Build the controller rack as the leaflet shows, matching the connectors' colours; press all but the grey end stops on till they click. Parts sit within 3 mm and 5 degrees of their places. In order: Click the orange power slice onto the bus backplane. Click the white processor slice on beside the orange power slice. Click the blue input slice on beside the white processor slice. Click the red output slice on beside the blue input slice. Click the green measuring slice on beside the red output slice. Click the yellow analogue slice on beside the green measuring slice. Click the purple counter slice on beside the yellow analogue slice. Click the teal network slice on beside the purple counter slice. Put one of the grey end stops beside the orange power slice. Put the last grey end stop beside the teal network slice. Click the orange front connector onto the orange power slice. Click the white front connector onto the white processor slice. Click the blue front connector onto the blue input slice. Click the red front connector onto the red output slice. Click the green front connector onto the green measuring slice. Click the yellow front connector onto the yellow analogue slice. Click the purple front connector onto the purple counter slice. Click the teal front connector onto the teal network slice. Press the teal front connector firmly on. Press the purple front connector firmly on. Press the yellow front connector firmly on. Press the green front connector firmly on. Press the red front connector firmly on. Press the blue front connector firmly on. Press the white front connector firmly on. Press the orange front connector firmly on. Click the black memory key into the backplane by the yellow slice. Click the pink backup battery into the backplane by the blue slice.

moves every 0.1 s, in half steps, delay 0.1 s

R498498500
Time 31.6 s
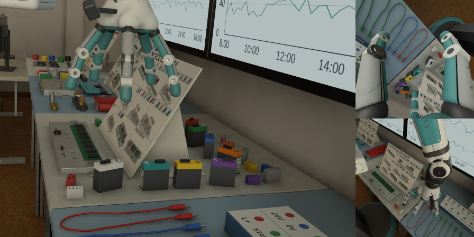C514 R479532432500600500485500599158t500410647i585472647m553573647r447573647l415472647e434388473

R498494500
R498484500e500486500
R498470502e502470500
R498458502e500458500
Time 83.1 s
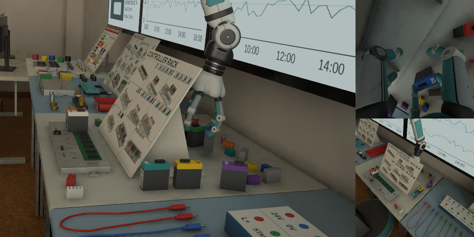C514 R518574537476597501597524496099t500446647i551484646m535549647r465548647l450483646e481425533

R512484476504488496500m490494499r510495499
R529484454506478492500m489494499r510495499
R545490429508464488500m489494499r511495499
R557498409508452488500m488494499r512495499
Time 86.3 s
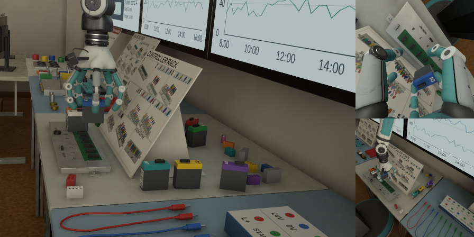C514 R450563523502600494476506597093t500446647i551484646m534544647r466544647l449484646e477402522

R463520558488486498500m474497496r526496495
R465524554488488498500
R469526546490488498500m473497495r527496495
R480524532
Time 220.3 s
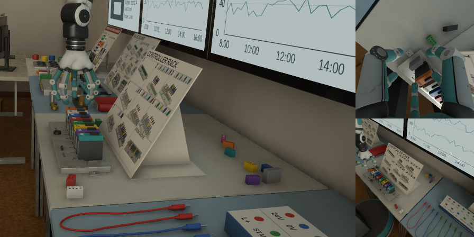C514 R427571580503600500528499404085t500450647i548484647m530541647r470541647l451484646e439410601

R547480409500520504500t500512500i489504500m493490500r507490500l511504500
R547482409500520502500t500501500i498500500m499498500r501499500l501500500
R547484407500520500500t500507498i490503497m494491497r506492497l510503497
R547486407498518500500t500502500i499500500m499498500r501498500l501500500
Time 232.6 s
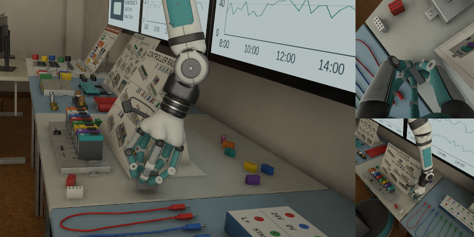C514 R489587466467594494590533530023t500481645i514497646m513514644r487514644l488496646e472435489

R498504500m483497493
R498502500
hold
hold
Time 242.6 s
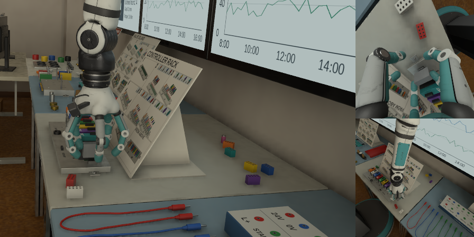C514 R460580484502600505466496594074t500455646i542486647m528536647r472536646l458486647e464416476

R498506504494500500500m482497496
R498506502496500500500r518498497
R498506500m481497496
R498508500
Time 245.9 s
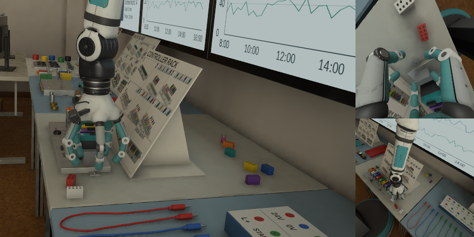C514 R460585483502600502466499594079t500453647i544486647m528539647r472538647l456486647e465421477

R500500494t500499500i501500500m476498494r524499494l499500500
R502498494t500496500i504499500m478500494r522501494l496499500
R502498494t500498500i502499500r523499494l498499500
R502500492t500497500i504499500m480499495r521500495l496499500
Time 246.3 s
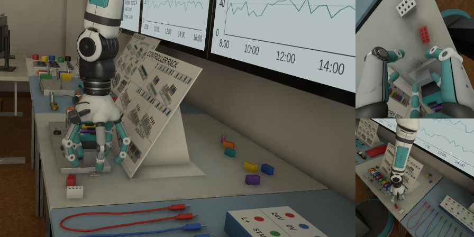C514 R461585482502600502467499594085t500451647i546485647m528543646r472542646l453485647e465420477

R500500494t500499500i501500500m479497495r521498495l499500500
R500498494t500496500i504499500m481498496r519499496l496499500
R502498492t500498500i502499500m481496496r519497496l499499500
R502498492t500496500i504498500m483498497r518499497l496498500
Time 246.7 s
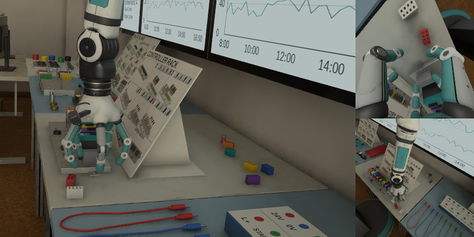C514 R461585481502600502467499594091t500448647i549484647m528547646r472546646l451484647e464420476

R502498492t500494500i506498500m485500497r516501497l494498500
Rt500492500i508497500m487502498r513503498l491497500
Rm490500498r513503498l493498500
Rm491499499r512502499
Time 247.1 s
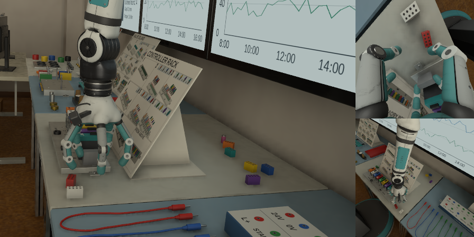C514 R462585479502600502467499594101t500441647i555482647m529551646r472551646l444482647e464420475

Rm492498499r510501499
Ri501500500m493497500r509500499
Rm493497500r508499499
Rm494496500r506499500
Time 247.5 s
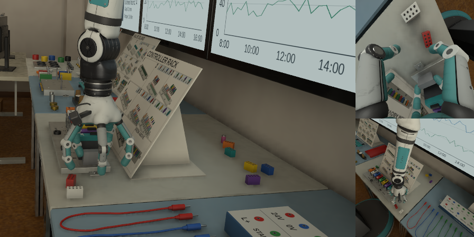C514 R462585479503600502467499594105t500439647i558481647m530553646r472553646l442481647e464420475

Rm495496500r505498500
Rm496496500r504498500
R498500500m497496500r503498500
Rm498496500r502498500
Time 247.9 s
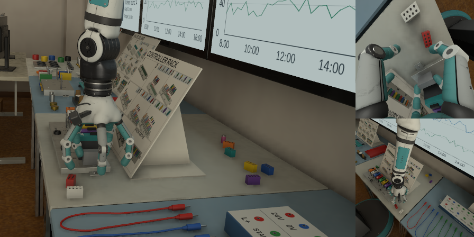C514 R462585479502600502467499594104t500439647i558481647m530552646r471552646l442481647e464420475

Rm499496500r501498500
Rm498498500r501498500
Rm499498500r500498500
Rm500499500r499499500
Rm501499500r498499500
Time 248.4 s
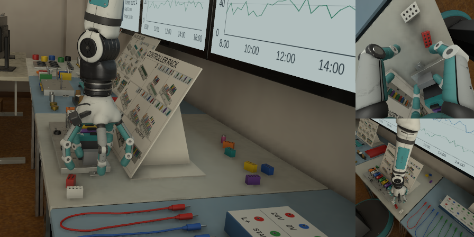C514 R462585479502600502467499594103t500439647i558481647m530550646r470551646l442481647e464420475

Rm502499500r497499500
R498500502m504499500r495499500
Rm505500500
Rm504501500
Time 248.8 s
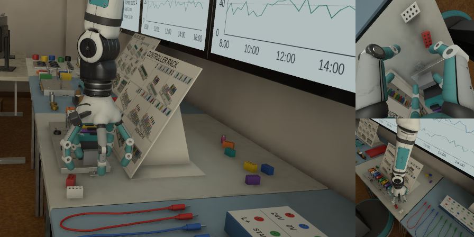C514 R462585479502600502466499594103t500439647i558481647m532548646r467549646l442481647e464421475

hold
hold
R498480500
R500462500t500502500i499501500m499498500r501498500l502501500
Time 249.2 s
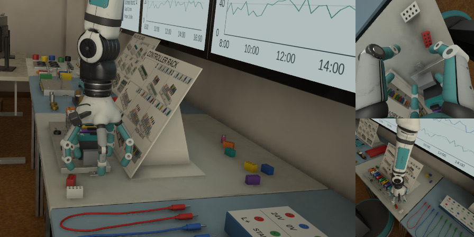C514 R462585479502600502466499594106t500439647i558481647m536549646r464549646l442481647e464421475

R514454490500504500500t500505500i495502500m497496500r503496500l505502500
R530458482498508502500t500509500i492503500m495493500r505493500l508503500
R546468473498510504500t500511500i490503500m493491500r506491500l510503500
R558478467498512504500t500511500i489503500m493490500r507490500l511503500
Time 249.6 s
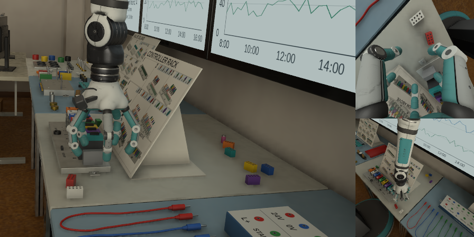C514 R467575477502600501470500595094t500445647i553483647m533545647r468545646l447483647e463412477

R577484459498512504500t500511500i488503500m493490500r507490500l511504500
R593488455502510504500t500511500i488504500m493490500r507491500l512504500
R608496465504510502500t500512500i488504500m493490500r507491500l512504500
R620504480502510502500t500512500i489504500m493490500r507491500l512504500
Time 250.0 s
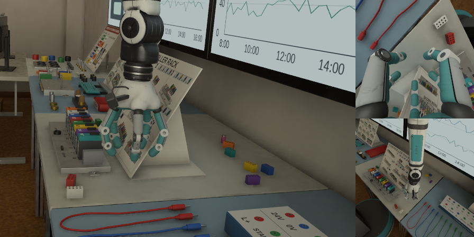C514 R485573467498600501479499598066t500459647i540487647m524533647r475534647l460487647e465410480

R622510502500512502500t500504499i494502499m496495499r504495499l506502499
R618512521500514502500t500501500i499500500m499500500r500499500l501500500
R605512549500516502500t500502500i498501500m499499500r501499500l502500500
R591512575498520500500t500503499i496501499m498497499r502497499l504501499
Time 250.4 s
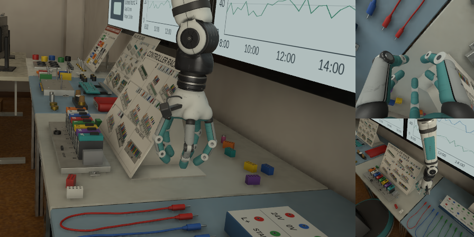C514 R512575470496600502488498599052t500466646i533489647m520527646r480528646l467489646e471420487

R577510597498522498500t500511496i484505494m490486494r510487494l516505494
R565508609498522496500t500501500i498501500m499499500r501499500l501501500
R553506617498524494500t500501500i498501500m499498500r501499500l502501500
R542504623498524492500t500496502i506498503m504506503r496505503l494498503
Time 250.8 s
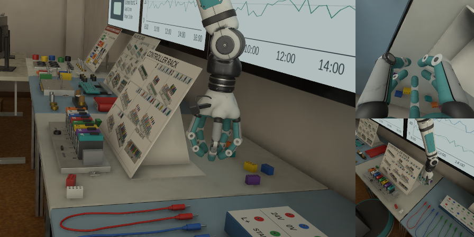C514 R528578491497600501505500600037t500472645i524492644m515521644r485521644l475492644e478428502

R534502626498524488500
R528502628500524486500
R526500628504522486500
R526500626506522486500
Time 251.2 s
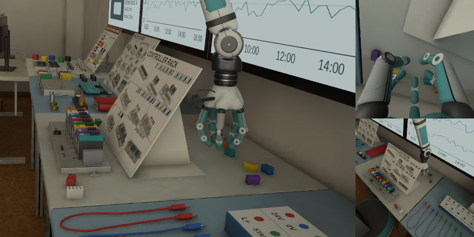C514 R536579520505600500523499597045t500470646i529491646m518525646r482525646l471491646e481428520

R528502624512522484500
R528504620518522484500
R527506602518518486500
R525510582516514488500
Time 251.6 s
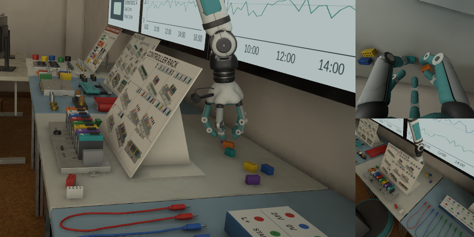C514 R543580547516598507539487591046t500469646i529490647m518525646r482525646l471490646e481430535

R521512556512510490500
R516512532508506494500
R510506514
R502500504502500500500
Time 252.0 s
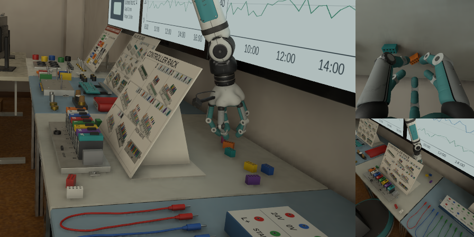C514 R547583559522597513544479587046t500469646i529490647m518525646r482525646l471490646e480435542

hold
hold
hold
hold
hold
